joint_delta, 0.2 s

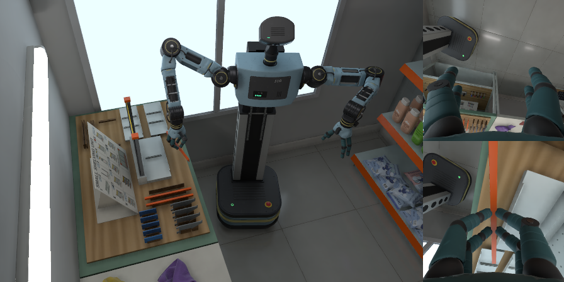R joints 31 124 -68 132 92 -48 73, 241 -456 140, 0 -1 -100, 52 -86 1, 3, tips 18 -9 130, 19 10 130, -19 10 131, -19 -9 130. L joints 51 92 -46 131 98 -86 -111, 358 312 256, 7 -12 -99, 87 49 0, 112, tips 19 66 131, 19 -66 131, -19 -66 131, -19 66 131. Torso joints 777. Base. Camera 1594 -342 1611, -68 3 -73, 2 100 2

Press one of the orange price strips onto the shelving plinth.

R474468422428471578567497t500527483i500462470m500461469r500539470 Lt500500500i500501500m500500500r500500500 B500500500
